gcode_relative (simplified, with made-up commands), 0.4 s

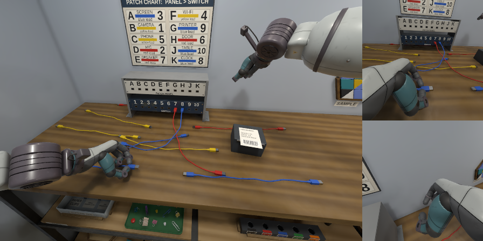R 908 -326 240, 41 35 -84, 64 -76 0, 14, tips 24 34 133, 26 83 136, 9 55 93. L 619 147 28, 1 -56 -83, -100 0 -1, 1, tips 25 -41 133, 28 -70 135, 9 -54 83. Base. Head -5 34. Camera 263 -7 459, 83 -7 -56, -9 -100 0

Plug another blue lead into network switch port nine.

T1 G91 G1 X0.0 Y0.0 Z0.0 A0.0 B0.0 C0.0 S14.5
T2 G91 G1 X39.4 Y-24.6 Z59.4 A0.1 B-0.1 C13.2 S0.0
T2 M100 (thumb) 0.5 -0.3 -0.5
T2 M100 (index) -0.3 0.8 -0.6
T2 M100 (middle) 0.0 -1.5 -2.9
